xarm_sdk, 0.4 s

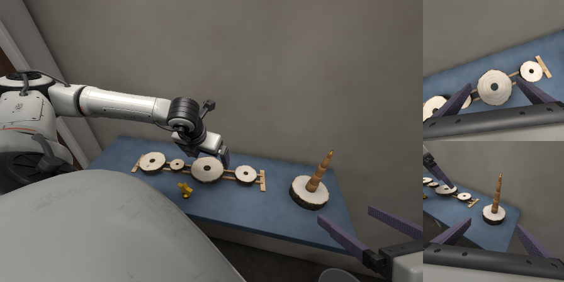R 516 10 98, 44 73 -53, 86 -52 0, 128. L 402 399 72, 38 17 -91, 41 -91 0, 128. Base. Head 49 40. Camera 126 64 516, 51 58 -64, 75 -66 0
right.set_servo_cartesian([516.5, 10.0, 97.6, -179.6, -57.9, 58.4])
right.set_gripper_position(850)
left.set_servo_cartesian([401.9, 399.4, 72.1, 179.9, -24.8, 24.2])
left.set_gripper_position(850)
base.move(0.0, 0.0, 0.0)
head.move(48.8, 40.0)

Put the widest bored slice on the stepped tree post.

left.set_servo_cartesian([401.8, 399.5, 37.7, 179.8, -24.9, 24.2])
base.move(-0.1, 0.0, 0.0)
